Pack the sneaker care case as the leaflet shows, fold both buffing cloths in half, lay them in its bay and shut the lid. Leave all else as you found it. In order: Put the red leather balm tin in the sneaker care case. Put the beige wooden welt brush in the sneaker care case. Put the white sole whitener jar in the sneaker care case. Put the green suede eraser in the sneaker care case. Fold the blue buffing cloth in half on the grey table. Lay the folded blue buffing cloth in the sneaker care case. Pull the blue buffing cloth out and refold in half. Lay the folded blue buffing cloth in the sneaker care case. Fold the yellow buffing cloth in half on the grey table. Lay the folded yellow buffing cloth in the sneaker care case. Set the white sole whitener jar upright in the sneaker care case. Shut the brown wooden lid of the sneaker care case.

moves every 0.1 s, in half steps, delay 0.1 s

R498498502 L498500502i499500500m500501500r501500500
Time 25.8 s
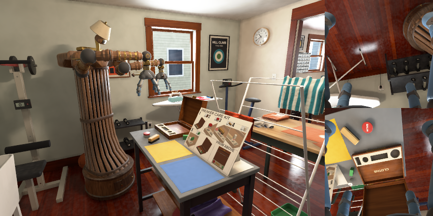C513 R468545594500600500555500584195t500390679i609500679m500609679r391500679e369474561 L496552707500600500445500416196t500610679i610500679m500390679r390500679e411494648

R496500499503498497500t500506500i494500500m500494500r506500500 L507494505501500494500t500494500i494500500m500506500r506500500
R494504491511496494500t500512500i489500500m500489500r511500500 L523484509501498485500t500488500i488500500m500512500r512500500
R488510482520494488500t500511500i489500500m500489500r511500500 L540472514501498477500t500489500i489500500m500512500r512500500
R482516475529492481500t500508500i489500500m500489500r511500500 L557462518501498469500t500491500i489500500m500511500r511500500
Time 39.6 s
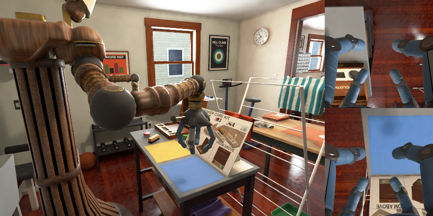C513 R534589430499600499537501593075t500452679i548500679m500547679r453500679e468524350 L437588632500600500407500537076t500548679i548500679m500453679r452500679e336517660

hold
hold
hold
hold
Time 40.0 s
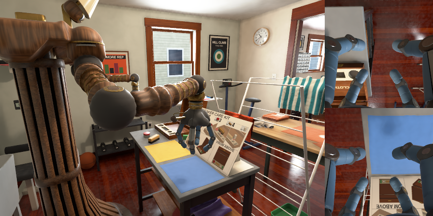C513 R534588430499600499537501593075t500452679i548500679m500547679r453500679e468524350 L437588632500600500407500537076t500548679i548500679m500453679r452500679e336517660

hold
hold
L508508477
L518520451
L529528427
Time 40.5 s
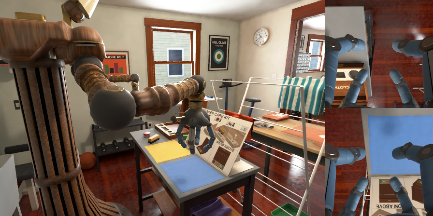C513 R534588430499600499537501593075t500452679i548500679m500547679r453500679e468524350 L437589630500600499407500537076t500548679i548500679m500453679r452500679e338518660

L537532416
L537536409500498500500e582532498
L537536409e582530496
L537536409
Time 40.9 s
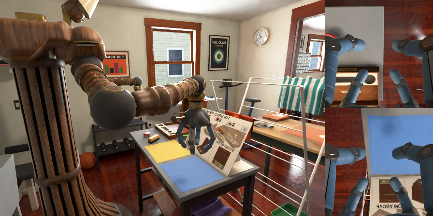C513 R534589430499600499537501593075t500452679i548500679m500547679r453500679e468523350 L446597610499600500407499536076t500548679i548500679m500453679r452500679e358526660

L537536409501500498500
L535536409
L534538412
L533544422499498497500e575538470
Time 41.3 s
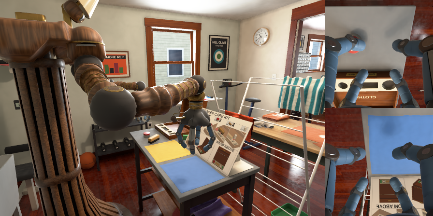C513 R534589430499600499537501593075t500452679i548500679m500547679r453500679e468524350 L455605590499600501407499536076t500548679i548500679m500453679r452500679e377536655

L526550435
L514550461
L504542484
L496524499
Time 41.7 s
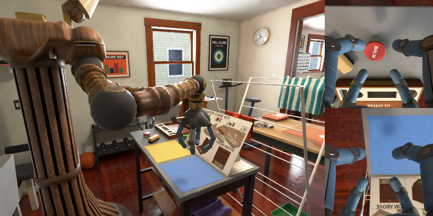C513 R534589430499600499537501593075t500452679i548500679m500547679r453500679e468524350 L461616578500600500406500535076t500548679i548500679m500453679r452500679e385543650

hold
hold
L500498500500500500500
hold
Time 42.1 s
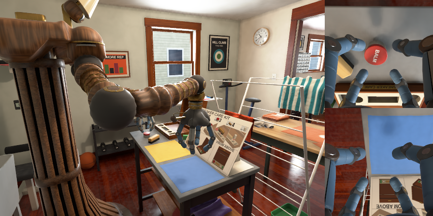C513 R534589430499600499537501593075t500452679i548500679m500547679r453500679e468524350 L460618578500600500406500535076t500548679i548500679m500453679r452500679e385543650

L500502500t500497500i496500500m500504500r503500500
L504512499t500492500i491500500m500509500r509500500
L510524497t500488500i487500500m500513500r512500500
L510532497t500488500i487500500m500513500r512500500
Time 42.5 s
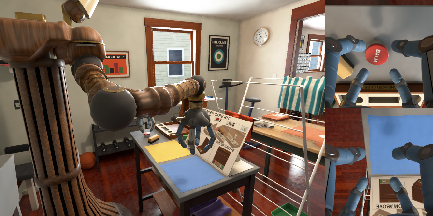C513 R534589430499600499537501593075t500452679i548500679m500547679r453500679e468524350 L462620578500600500406500535065t500543679i543500679m500458679r457500679e386545649

L505534498t500488500i487500500m500513500r513500500
L501530498t500489500i492500500m500506500r512500500
L497526501t500499500i497500499m500502499r501500500
L497520501t500494497i491500496m500509496r507500496
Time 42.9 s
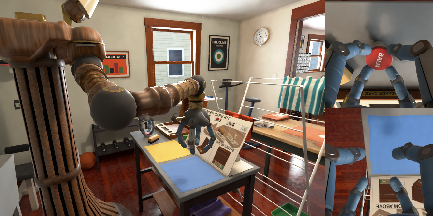C513 R534588430499600499537501593075t500452679i548500679m500547679r453500679e468524350 L463626577500600500406500535049t500535681i535500681m500466681r466500681e386548647

Lt500490494i484501492m500517492r513500492
Lt500487493i481500491m501520491r518500491
Lt500487494
Lr517499493
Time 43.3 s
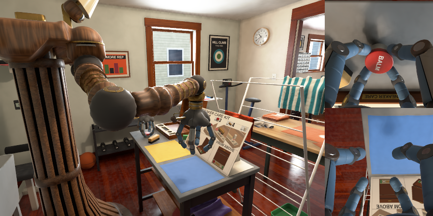C513 R534589430499600499537501593075t500452679i548500679m500547679r453500679e468524350 L463628577500600500406500535050t500535679i534500680m500466680r465501679e386548647

hold
L497500501
L498476499
L501448504e511472510
L508426520e511456517
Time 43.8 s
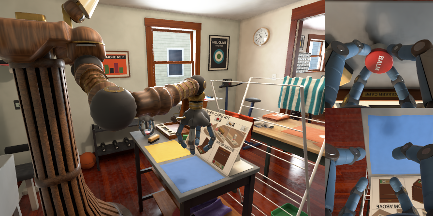C513 R534589430499600499537501593075t500452679i548500679m500547679r453500679e468524350 L464623578500600500406500535049t500535679i534500680m500466680r465500679e387546648

L519422541e506452519
L533448567
L543478586
L547492594
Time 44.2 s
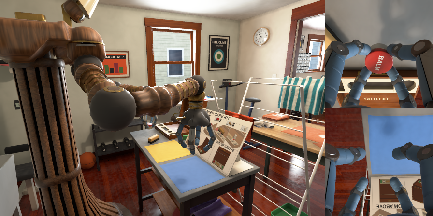C513 R534589430499600499537501593075t500452679i548500679m500547679r453500679e468524350 L469612588500600500406500535049t500535679i534500680m500466680r465500679e387538652

L549496594e499478508
L547496594e506476506
L547496594e509478505
L546498589
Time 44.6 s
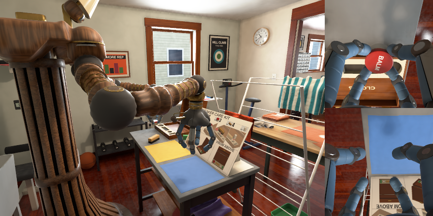C513 R534589430499600499537501593075t500452679i548500679m500547679r453500679e468524350 L481611612499600499406500535049t500535679i534500680m500466680r465500679e386532654

L542502583
L526516556
L511528528
L501522509
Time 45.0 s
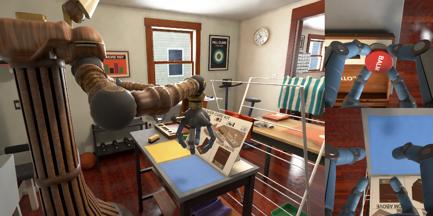C513 R534589430499600499537501593075t500452679i548500679m500547679r453500679e468524350 L488614624499600499406500535049t500535679i534500680m500466680r465500679e388532654

hold
hold
hold
hold
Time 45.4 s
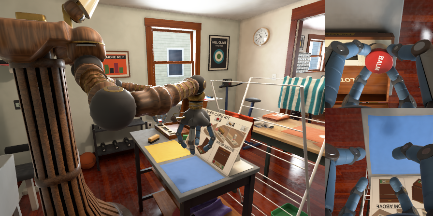C513 R534589430499600499537501593075t500452679i548500679m500547679r453500679e467524350 L488616625500600500406500535049t500535679i534500680m500466680r465500679e388533653

hold
hold
L496498501
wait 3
L500500500
L503502499
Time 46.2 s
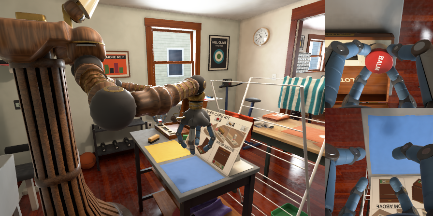C513 R534589430499600499537501593075t500452679i548500679m500547679r453500679e468524350 L488616625500600500406500535049t500535679i534500680m500466680r465500679e388533653

L506502496
L506504496
L505506498
L503508499
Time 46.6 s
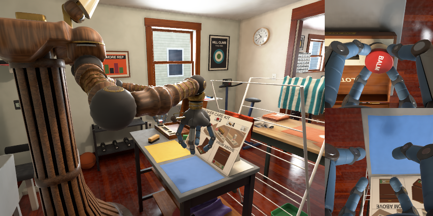C513 R534589430499600499537501593075t500452679i548500679m500547679r453500679e468524350 L490617624500600500406500535049t500535679i534500680m500466680r465500679e390534652

L503508499m502519492r517498493
L503508499
L501508498e510498497
L498508499
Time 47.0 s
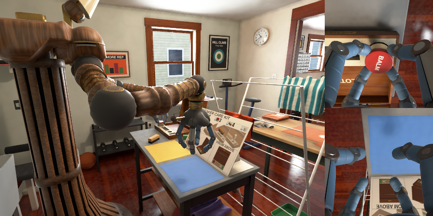C513 R534589430499600499537501593075t500452679i548500679m500547679r453500679e468524350 L491619624500600500406500535049t500535679i535500680m500466680r465500679e391534652

L497508501
L496510501
L496510501
L497510501
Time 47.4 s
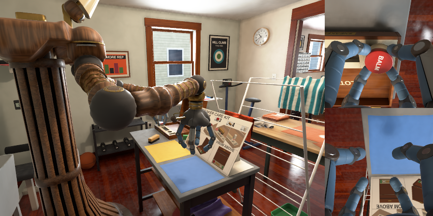C513 R534589430499600499537501593075t500452679i548500679m500547679r453500679e468524350 L491621623500600500406500535049t500535679i535500680m500466680r465500679e391535651

L497508501
L498506499
L497498501
L497498501
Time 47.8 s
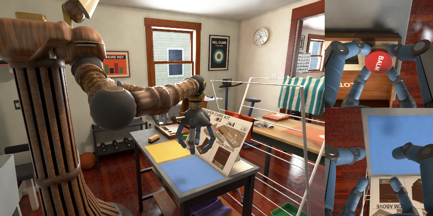C513 R534589430499600499537501593075t500452679i548500679m500547679r453500679e468524350 L491622623500600500406500535049t500535679i535500680m500466680r465500679e391536651

hold
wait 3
Lt500491497i487499495m500514495r511500496
L497498501t500497499i496500499m500504499r503500499
L497496501t500501500i501500500m500499500r499500500
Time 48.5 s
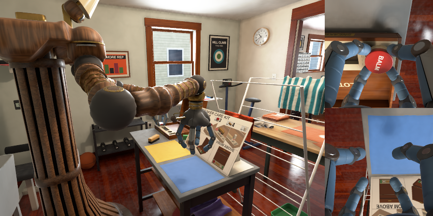C513 R534589430499600499537501593075t500452679i548500679m500547679r453500679e468524350 L491622624500600500406500535050t500535680i535500680m500465680r465500679e391536651

L497496501t500501500i501500500m500499500r499500500
L497496501t500502499i502500499m500498499r498500499
L498494499t500502499i502500499m500498499r498500499
L498492499t500506499i506500499m500493499r494500499
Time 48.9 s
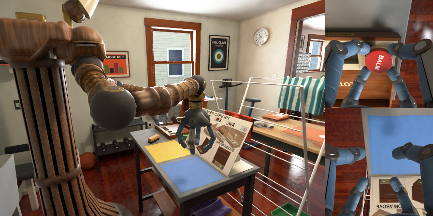C513 R534589430499600499537501593075t500452679i548500679m500547679r453500679e468524350 L491622624500600500406500535055t500538679i537500679m500463680r463500679e391536651

L496486501t500510500i510500500m500489500r490500500
L496466501t500510500i511500500m500489500r490500500
L496446494500498500500t500506500
L491452461500492500500i503500499
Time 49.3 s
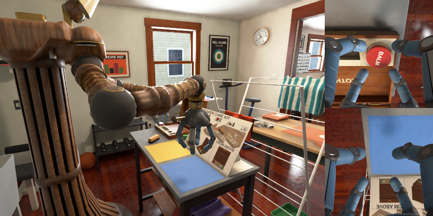C513 R534589430499600499537501593075t500452679i548500679m500547679r453500679e468524350 L491616623500600500406500535075t500548679i547500679m500453679r454500679e391534652

L483470424500484500500e517498495
L481486401500478500500e521510489
L480494397500478500500m500500499e528520482
L479500394497478501500e532526477
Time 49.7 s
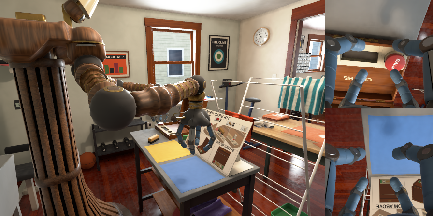C513 R534589430499600499537501593075t500452679i548500679m500547679r453500679e468524350 L488610603501600501402500520078t500549679i548500678m500451679r452500679e394535650

L479502394497476501500e535528474
L479500394500476500500
L477502394500478500500
L479500394498478499500
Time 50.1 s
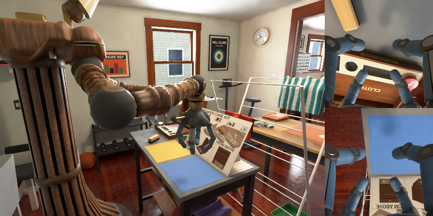C513 R534589430499600499537501593075t500452679i548500679m500547679r453500679e468524350 L484611580500600501400500502078t500549679i548500678m500451678r452500679e402541645

L478502396497478501500e544530461
L481508401499478502500e545530459
L481518412500480500500e539534457
L486530444498488499500e520530469
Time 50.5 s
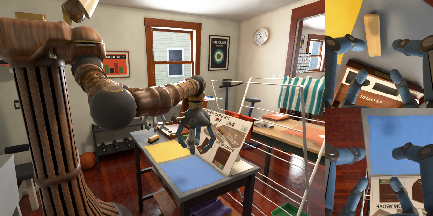C513 R534589430499600499537501593075t500452679i548500679m500547679r453500679e468524350 L480613558500600501401500485078t500549679i548500678m500451678r452500679e411548636

L492536476498496499500
L495526496
hold
hold
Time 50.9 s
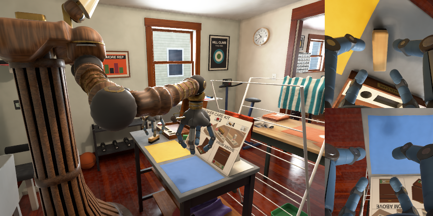C513 R534588430499600499537501593075t500452679i548500679m500547679r453500679e468523350 L479619555500600500401500483078t500549679i548500678m500451678r452500679e411552634

hold
L497518501t500498500i498500500m500502500r502500500
L497538503t500492500i493500500m500508500r508500500
L496542505t500488500i489500500m500511500r512500500
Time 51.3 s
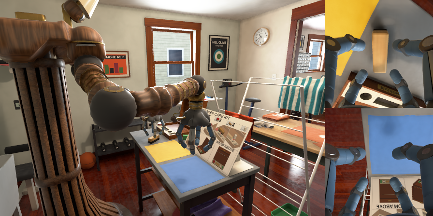C513 R534589430499600499537501593075t500452679i548500679m500547679r453500679e468523350 L479623555500600500401500483073t500546679i546500678m500453679r454500679e410554633

L497534503t500488500i489500500m500511500r512500500
L496520501t500488500i489500500m500511500r512500500
Lt500488500i489500500m500512500r512500500
Lt500500499i499500499m499501499r501500499
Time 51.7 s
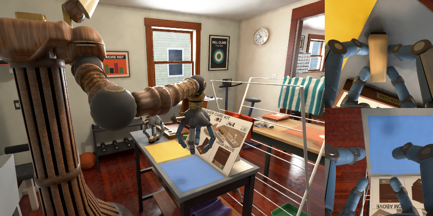C513 R534589430499600499537501593075t500452679i548500679m500547679r453500679e468523350 L479628555500600500401500484049t500533680i536499680m501464680r466501680e408556632

Lt500497497i494502496m498506496r505499496
Lt500493495i488503494m498511494r510498494
Lt500491496i486503494m498513494r513497494
L498494499
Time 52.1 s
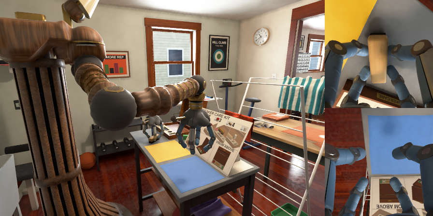C513 R534589430499600499537501593075t500452679i548500679m500547679r453500679e468523350 L479628555500600500401500484047t500533678i534498678m502466678r468502678e408556632

L497470501i488504495e513482505
L501444504500498500500i488505495m496510496r511496495
L509426522500486500500
L518424543500472500500
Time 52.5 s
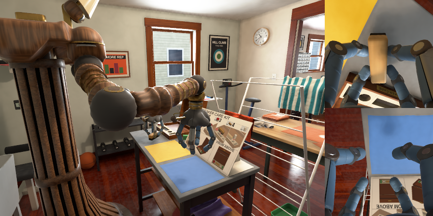C513 R534589430499600499537501593075t500452679i548500679m500547679r453500679e468524350 L480617557500600500402500479046t500532678i534498678m502467677r468502677e410552634

L530450569500458500500i488506495r510495496e490482516
L540480583500446500500e484494513
L542494588500442500500e481502510
L541496587500442500500i488507495m495510496r510494496e485504505
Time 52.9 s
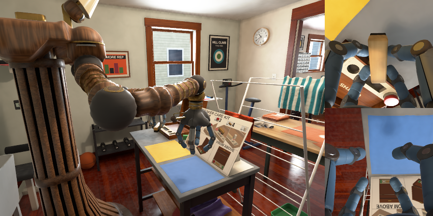C513 R534589430499600499537501593075t500452679i548500679m500547679r453500679e468524350 L488611574500600500417500444046t500532678i534498678m502467677r468502677e406550638

L540496589500442500500e490502503
L540498589503442499500i488508495m494510496e495502502
L539498585503444499500e500502500
L536502577501448498500e503502499
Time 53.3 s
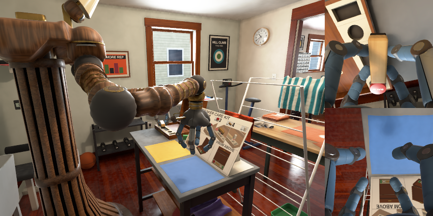C513 R534589430499600499537501593075t500452679i548500679m500547679r453500679e468524350 L497610593499600500449499414046t500533678i534498678m502467677r468501678e404550638

L525516554501464498500i488509494r510493495
L511528528503482499500
L501522509
hold
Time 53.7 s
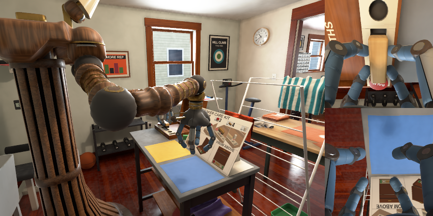C513 R534589430499600499537501593075t500452679i548500679m500547679r453500679e468524350 L501615601499600500465500406046t500533678i534499677m502467677r468501677e404552637

L498498499501500498500i488509495m493510496r510493496
L498498499
hold
L496504499
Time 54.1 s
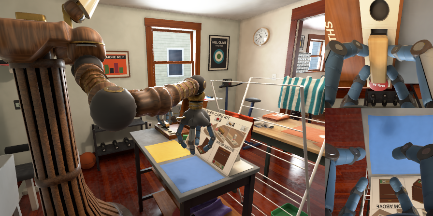C513 R534589430499600499537501593075t500452679i548500679m500547679r453500679e468524350 L501615601500600500465500406046t500533678i534499677m502467677r468501678e404552637

L496508499m492510496r510492496
L498510499501502498500
L498510499
L498510499
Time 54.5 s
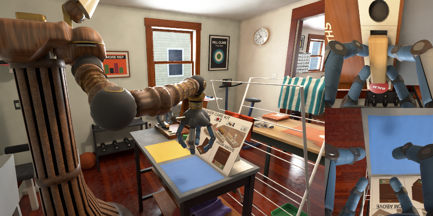C513 R534589430499600499537501593075t500452679i548500679m500547679r453500679e468524350 L501617600500600500465501406046t500533678i534499677m502467677r468501678e404553637

L497508501
L496508501
L496510499t501491496m491510496r510491495
L498510499
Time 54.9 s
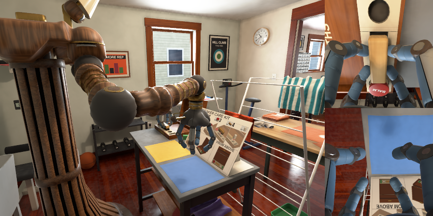C513 R534589430499600499537501593075t500452679i548500679m500547679r453500679e468524350 L501620600500600500465501406046t500532678i534499677m502467677r468501678e403555636

L497510501
L497510501
L497510501
L497510501
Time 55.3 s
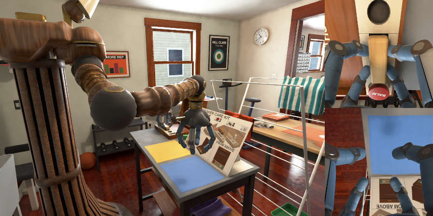C513 R534589430499600499537501593075t500452679i548500679m500547679r453500679e468524350 L501622600500600500465500406046t500532678i534499677m502467677r468501678e403556636

L497508501e504496499
L497498501e505500498
hold
hold
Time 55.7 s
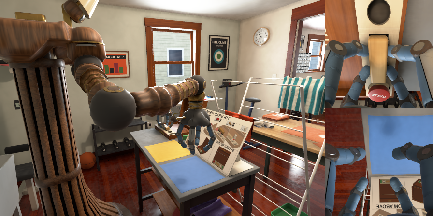C513 R534589430499600499537501593075t500452679i548500679m500547679r453500679e468524350 L501623600500600500465500406046t500532678i534498677m502466678r468501677e403556636

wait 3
L497498501500500500500t501492497i488506496m493511496r510495496
Lt500496498i495504498m496505498r505496498
Lt500500499i500501500m500499500r500499500
L496496499t500501500i501500500r499500500
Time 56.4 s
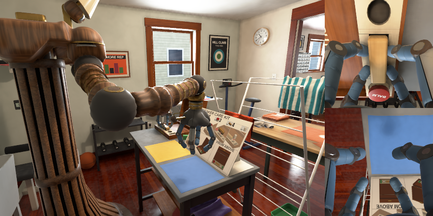C513 R534589430499600499537501593075t500452679i548500679m500547679r453500679e468524350 L501623600500600500464500407048t500533678i535498678m503466678r468501678e403556636

Lt500502500i502501500m499498500r498499500
L497496501t500502500i502501500m499498500r497499500
L497494501t500503500i503501500m499497500r496499500
L497492501t500508500i508502500m498492500r491499500
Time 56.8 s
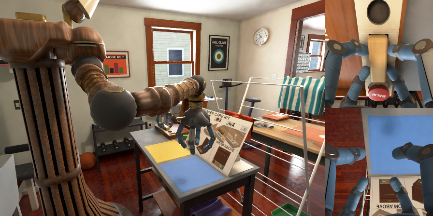C513 R534589430499600499537501593075t500452679i548500679m500547679r453500679e468524350 L501622600500600500465500407052t500535678i537498678m502463678r465501678e403556636

L497488501t500508501r493499501
L497480501i504501501m499496501
L497470501m499499501r498500501
L498468499
